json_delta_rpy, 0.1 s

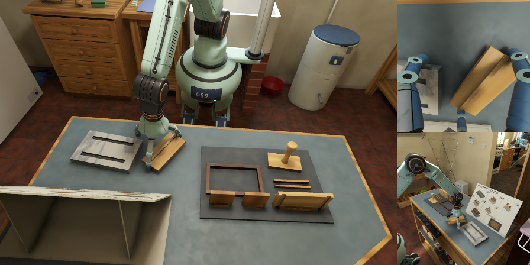R 436 -151 22, -5 -7 -100, 47 88 -8, 142, tips 0 -78 146, 81 39 141, -81 39 141. Base. Camera 944 25 655, -68 -4 -73, -9 100 3

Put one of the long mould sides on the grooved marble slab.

{"arm": {"position": {"x": -0.3, "y": 0.1, "z": 7.7}}}
